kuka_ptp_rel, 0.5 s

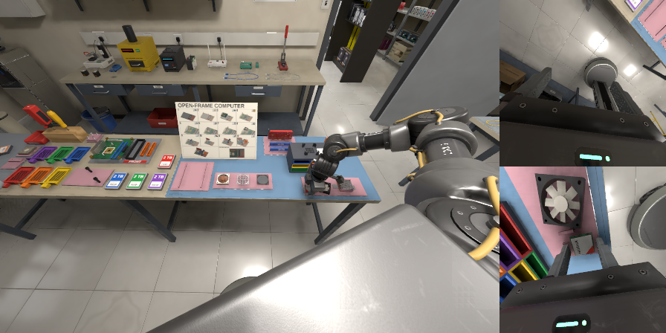R joints 76 65 -115 107 -52 -24 63, 411 -465 25, 13 -9 -99, -89 43 -15, 48. L joints -30 139 34 103 -73 38 136, 477 415 438, 0 0 -100, 0 -100 0, 110. Torso joints 872. Base. Camera 121 -30 704, 59 -25 -77, -39 -92 0

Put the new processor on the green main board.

R: PTP_REL {A1 -0.22, A2 -0.08, A3 -0.01, A4 -0.23, A5 0.17, A6 0.02, A7 -0.12}
R: GRIP(31.2)
L: PTP_REL {A1 -0.05, A2 0.04, A3 0.01, A4 -0.06, A5 0.01, A6 0.02, A7 -0.01}
